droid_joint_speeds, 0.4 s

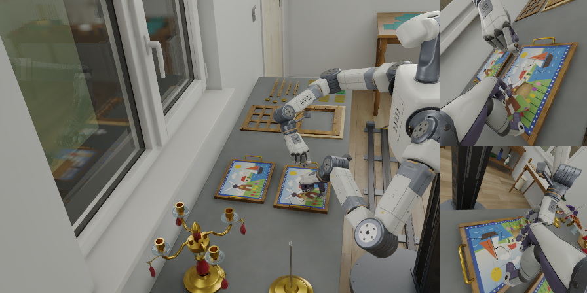R joints 65 43 -80 96 107 -74 -77, 451 -127 86, 0 -1 -100, -52 85 0, 33, tips 15 14 109, 15 80 110, 7 44 74, -10 40 66, -21 39 59. L joints 36 37 -68 125 26 -70 38, 405 33 50, 0 -1 -100, -77 64 0, 25, tips 17 -20 107, 16 -74 108, 6 -45 63, -10 -43 56, -22 -42 50. Torso joints 665. Base. Camera 473 1370 1126, 17 -83 -53, -98 -15 -9

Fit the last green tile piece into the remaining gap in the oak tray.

[-0.17, 0.91, 0.06, 0.73, -0.49, 0.95, 1.50, 0.65, 0.000, 0.000, 0.000, 0.000, 0.000, 0.000, 0.000, 0.000, 0.000, 0.000, 0.000, 0.000, 0.000, 0.000, 0.000, -0.16, -0.56, -0.02, -0.33, -0.69, -0.56, 0.72, 0.90, 0.000, 0.000, 0.000, 0.000, 0.000, 0.000, 0.000, 0.000, 0.000, 0.000, 0.000, 0.000, 0.000, 0.000, 0.000, -0.001, 0.000, 0.000, 0.000]
